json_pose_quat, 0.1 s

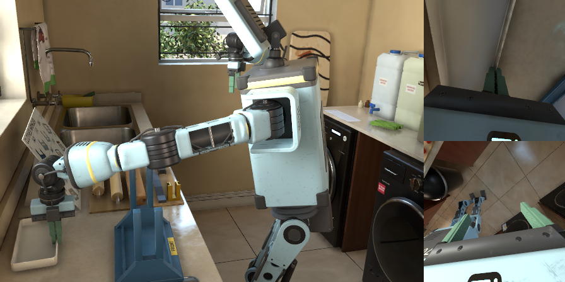R 248 -376 314, 0 0 -100, 0 -100 0, 110. L 552 559 25, -1 1 -100, -83 -55 0, 3. Base. Camera -124 1436 666, 24 -92 -31, -97 -26 3
{"right": {"position": [0.248, -0.376, 0.314], "rotation": [0.000, 1.000, -0.001, -0.002], "gripper": 0.110}, "left": {"position": [0.552, 0.559, 0.025], "rotation": [0.004, -0.880, 0.474, 0.006], "gripper": 0.003}, "base": [0.000, 0.000, 0.000]}

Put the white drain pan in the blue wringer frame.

{"left": {"position": [0.542, 0.559, 0.051], "rotation": [0.005, -0.879, 0.477, 0.004], "gripper": 0.000}}
